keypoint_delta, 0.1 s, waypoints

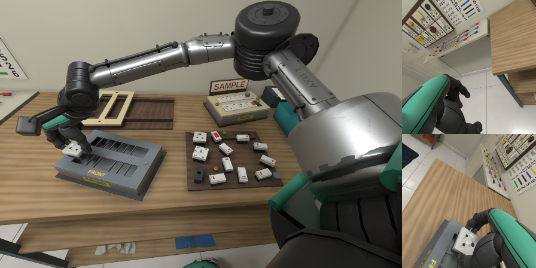R -312 344 284, 0 100 0, -97 0 23, 42, tips 15 18 124, 24 75 125, 6 75 125, -10 43 56, -22 42 51. L -634 242 -90, 0 100 0, 57 0 -82, 33, tips 15 -13 124, 15 -80 126, 6 -43 74, -10 -40 66, -21 -39 60. Base. Head -35 37. Camera 436, 6 68 73, 100 -8 0

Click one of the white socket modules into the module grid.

R500503503483500499512500492t501512498i499494499m500493498r500500500l501498500 L500500501503500496498500504t500500500i500499500m500500501r500500501l500500501 B500500500
